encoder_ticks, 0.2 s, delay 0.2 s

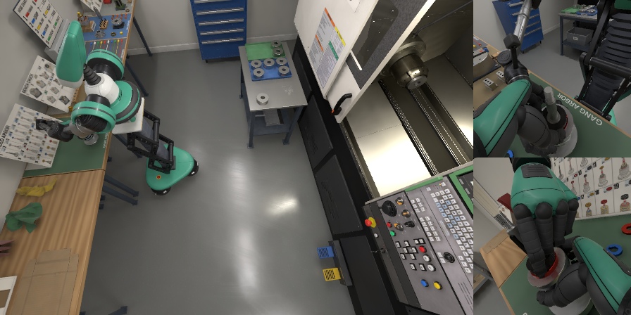R joints 18 36 -51 82 129 -34 -25, 396 -11 76, -31 88 -37, 94 33 0, 70, tips 15 6 124, 21 90 125, 4 91 126, -13 91 122, -27 88 110. L joints 68 -2 -88 34 115 -96 -77, 395 -18 125, -42 27 -86, 52 85 1, 32, tips 15 -13 124, 15 -74 125, 7 -45 63, -10 -42 56, -22 -42 51. Torso joints 429. Base. Camera -684 943 1361, -4 -43 -90, -99 13 -2
2248,2463,1471,2982,3514,1664,1764,70,15,6,124,21,90,125,4,91,126,-13,91,122,-27,88,110,2816,2027,1041,2439,3354,956,1174,32,15,-13,124,15,-74,125,7,-45,63,-10,-42,56,-22,-42,51,429,0,0,2048

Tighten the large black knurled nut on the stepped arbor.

2252,2464,1468,2981,3513,1664,1770,55,18,23,123,21,83,126,4,88,125,-13,88,122,-27,90,109,2786,2173,1083,2643,3361,1098,1359,38,15,-9,124,15,-81,125,7,-44,66,-10,-41,57,-22,-41,53,429,0,0,2048
